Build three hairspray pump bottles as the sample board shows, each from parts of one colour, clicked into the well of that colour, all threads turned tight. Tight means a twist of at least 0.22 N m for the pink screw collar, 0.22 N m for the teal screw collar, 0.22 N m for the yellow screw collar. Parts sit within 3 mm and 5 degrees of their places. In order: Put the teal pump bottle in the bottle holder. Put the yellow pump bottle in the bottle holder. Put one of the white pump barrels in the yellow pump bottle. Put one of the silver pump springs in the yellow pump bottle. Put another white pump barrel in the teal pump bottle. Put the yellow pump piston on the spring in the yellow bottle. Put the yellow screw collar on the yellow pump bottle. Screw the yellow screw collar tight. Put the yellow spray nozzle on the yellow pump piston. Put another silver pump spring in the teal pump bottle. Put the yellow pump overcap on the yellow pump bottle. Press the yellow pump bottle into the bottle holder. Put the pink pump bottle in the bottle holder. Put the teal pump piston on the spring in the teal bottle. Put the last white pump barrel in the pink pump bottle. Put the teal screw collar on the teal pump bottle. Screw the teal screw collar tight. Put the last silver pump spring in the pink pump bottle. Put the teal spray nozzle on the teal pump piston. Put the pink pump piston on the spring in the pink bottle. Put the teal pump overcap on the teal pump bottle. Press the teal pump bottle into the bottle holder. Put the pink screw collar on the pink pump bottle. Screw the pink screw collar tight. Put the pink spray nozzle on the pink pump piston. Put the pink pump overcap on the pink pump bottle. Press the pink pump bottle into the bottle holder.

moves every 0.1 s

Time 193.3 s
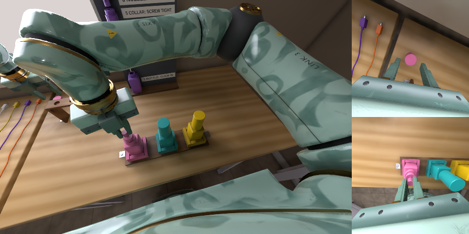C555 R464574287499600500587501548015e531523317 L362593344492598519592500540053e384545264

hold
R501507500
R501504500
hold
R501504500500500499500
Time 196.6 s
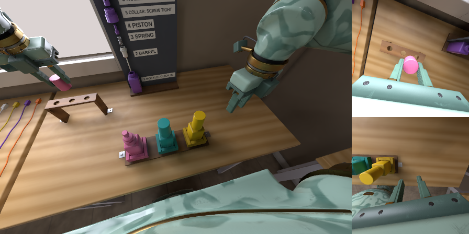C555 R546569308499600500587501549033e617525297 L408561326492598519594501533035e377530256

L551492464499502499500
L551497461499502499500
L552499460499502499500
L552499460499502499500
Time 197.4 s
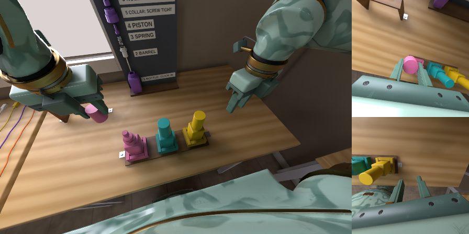C555 R546569308500600500587500548033e617525298 L452560292494598520596501528035e384515262

L548499462499502499500
L543500466499502499500
L531504476
L518507486
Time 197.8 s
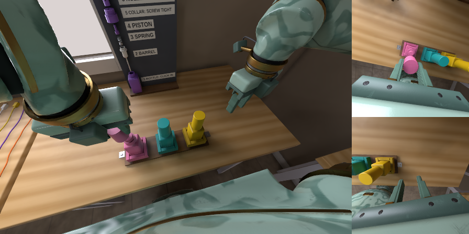C555 R546569308500600500587500548033e617525298 L467561280494598519597501526035e397506271

L508505494
R500499499 L502501498500501499500
hold
hold
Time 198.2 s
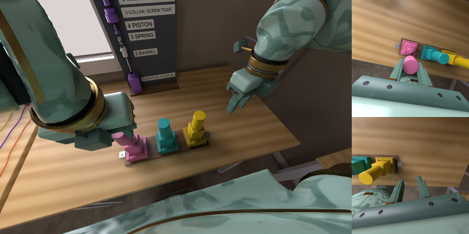C555 R546569308500600500587500548033e617525297 L468562279495598519597500525035e398506272

R500500500
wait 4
L495502509
L491504518
L491505516500501500500
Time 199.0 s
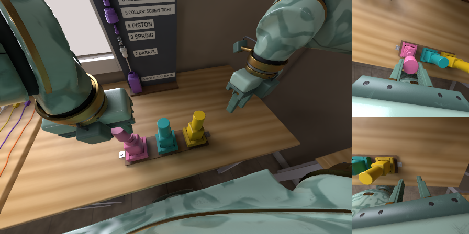C555 R546569308500600500587500548033e617525297 L466563283495598519597500525035e396509272

L494505510
L498508504
L500511500
L500516500
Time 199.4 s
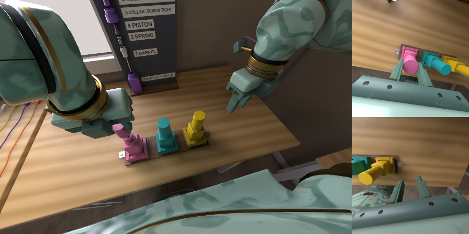C555 R546569308500600500587500548033e617525297 L465566286495598519597500524035e395513272

L500519500
L500516499
L500511499
L500510499
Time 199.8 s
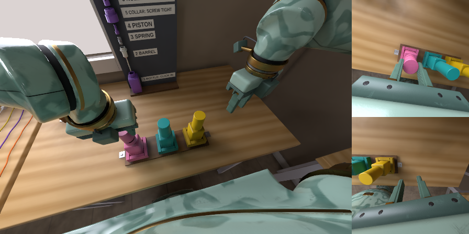C555 R546569308500600500587500548033e617525297 L465573286495598519597500524035e395518273

L500509500
L500509500
L499512501
hold
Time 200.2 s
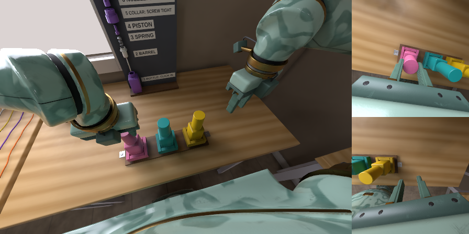C555 R546569308500600500587500548033e617526298 L465575287495598520597500524035e395519275

hold
L499508500
L499505500
hold
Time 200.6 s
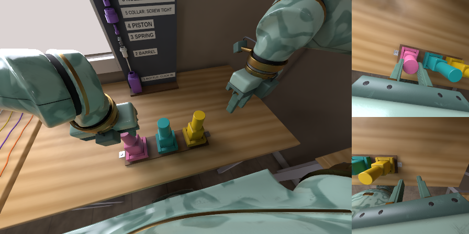C555 R546569308500600500587500548033e617525298 L465575286495598520597500524035e395519274

hold
L500503500
L500501500500500500500
L500499500
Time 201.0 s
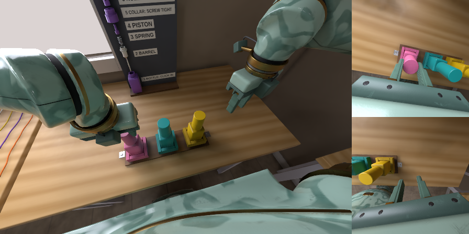C555 R546569308500600500587500548033e617525297 L465575286495598520597500524035e395519274

L500498499
hold
hold
hold
hold
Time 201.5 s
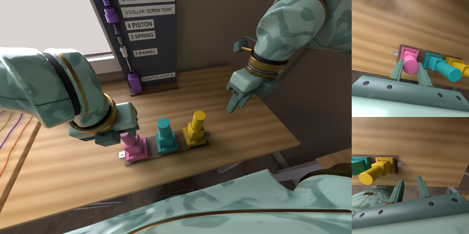C555 R546569308500600500587500548033e617525297 L465574286495598520597500524035e395518274

L500495500499500500500
L500491499
L501493499499500499500
L501497499
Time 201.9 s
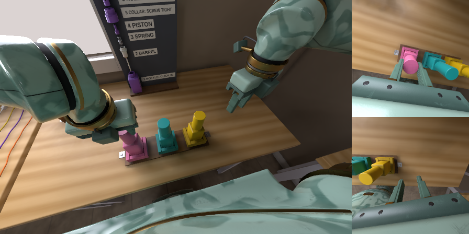C555 R546569308500600500587500548033e617525297 L465572286495598520597500524035e395517273

hold
hold
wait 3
L500503499
L500506499
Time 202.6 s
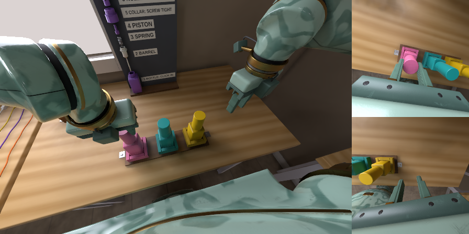C555 R546569308500600500587500548033e617525297 L465573286495598520597500524035e395517273

L501506499
L501504499
hold
hold
hold
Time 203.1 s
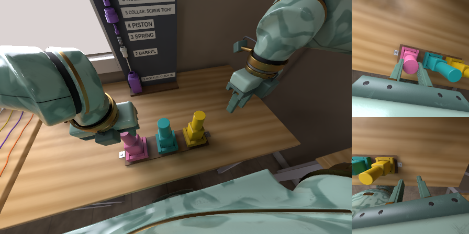C555 R546569308500600500587500548033e617525297 L465574286495598520597500524035e395518274

L500500500500500500530
hold
hold
hold
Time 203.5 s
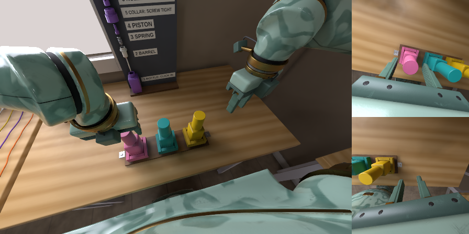C555 R546569308500600500587500548033e617525297 L465574286495598520597500524065e395518274

hold
L500505499e501509502
L501510499e500512503
L500512499
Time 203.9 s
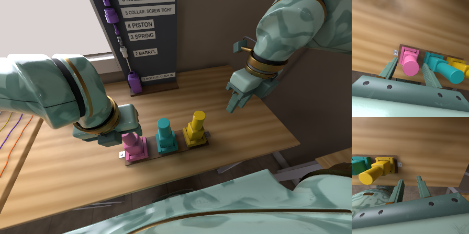C555 R546569308500600500587500548033e617525297 L465577286495598520597500524065e395521275

L500513499
L500517499
L500521499
L500519499
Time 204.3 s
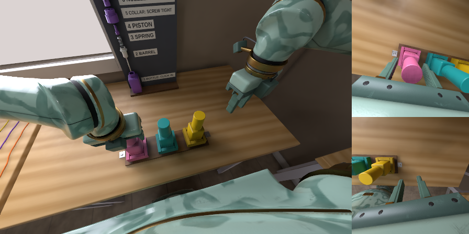C555 R546569308500600500587500548033e617525297 L465585286495598520597500524065e395528276

L500514500
L500508500
L500504499
L500502499
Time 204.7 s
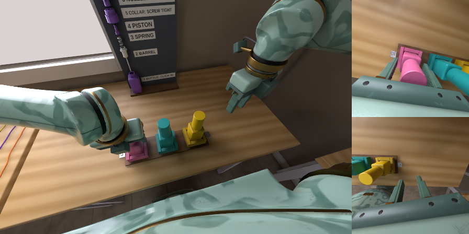C555 R546569308500600500587500548033e617525297 L465589286495598520597500524065e395531276

hold
hold
L500499500500500500460
L500499500500500500460
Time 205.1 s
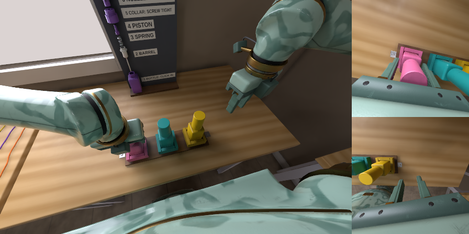C555 R546569308500600500587500548033e617525297 L465589286495598520597500524046e395532276

L500500500500500500460
L500500500500500500490
L500500499500500500490
L500503500500500500490
L500506500
L500509500
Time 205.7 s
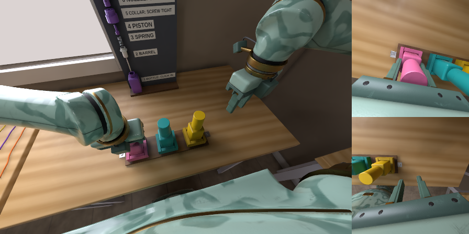C555 R546569308500600500587500548033e617526298 L465589286495598520597500524045e395532276

L499512501
L499513501
hold
L500508500
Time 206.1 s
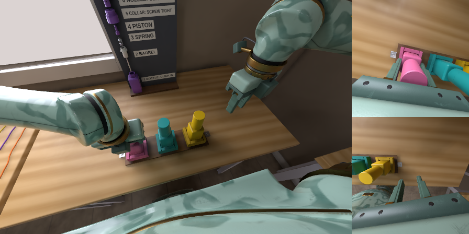C555 R546569308500600500587500548033e617526298 L465590287495598520597500524045e395532277

L500505500
hold
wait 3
L500503500
L500501500500500500500
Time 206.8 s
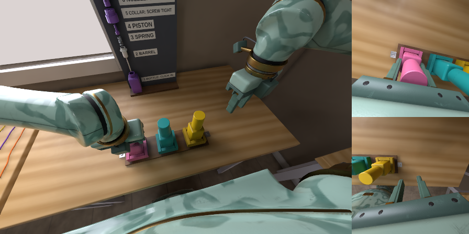C555 R546569308500600500587500548033e617525298 L465590286495598520597500524045e395532276

L500499499
L500498499
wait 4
L500497499
hold
L500496499
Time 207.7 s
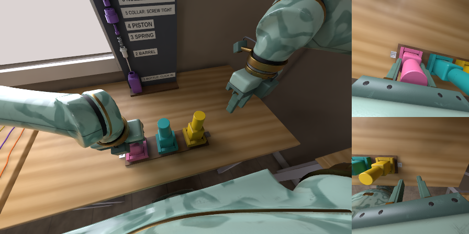C555 R546569308500600500587500548033e617525297 L465589286495598520597500524045e395531276

hold
hold
L500497499
L500498499500500500517
L500499499
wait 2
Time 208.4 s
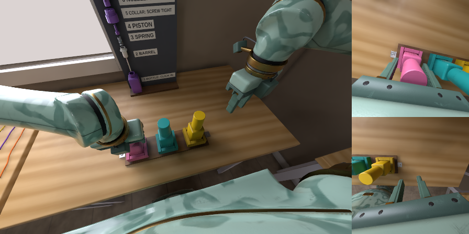C555 R546569308500600500587500548033e617525298 L465589286495598520597500524062e395531276

L500498499
L500487499
L500473499e499481498
L500458500
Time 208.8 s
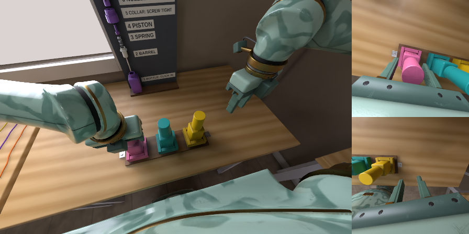C555 R546569308500600500587500548033e617525297 L465583286495598520597500524062e395526275

L499449500
L495452500498500499500
L487462500496500499500
L471475503493500498500
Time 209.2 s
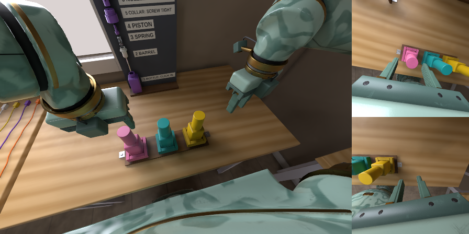C555 R546569308500600500587500548033e617525298 L462564286496598518597500524062e392512269

L457487505491500498540
L451504506491500498540
L455517505492500499536
L465521504493500500500
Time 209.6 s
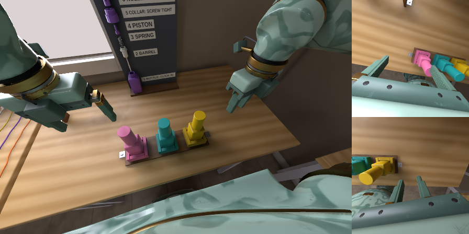C555 R546569308500600500587500548033e617525297 L443564288500600505597499524110e379519256

L477519502495500500500
L489511501
L497503500
hold
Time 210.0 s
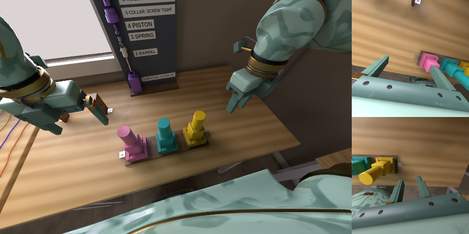C555 R546569308500600500587500548033e617525297 L437569289500600500597500524110e375524252

L500500499
hold
hold
hold
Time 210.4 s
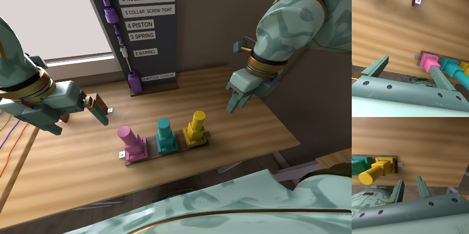C555 R546569308500600500587500548033e617525297 L437569289500600500597500524110e375524252

hold
hold
hold
hold
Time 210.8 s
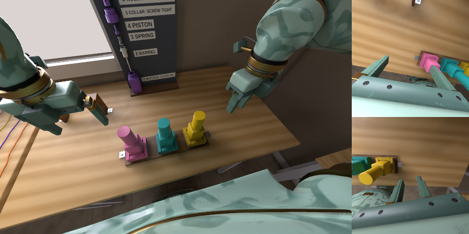C555 R546569308500600500587500548033e617525297 L437569289500600500597500524110e375524252

hold
hold
hold
hold
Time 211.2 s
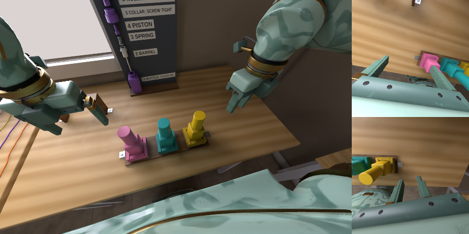C555 R546569308500600500587500548033e617525297 L437569289500600500597500524110e375524252

done
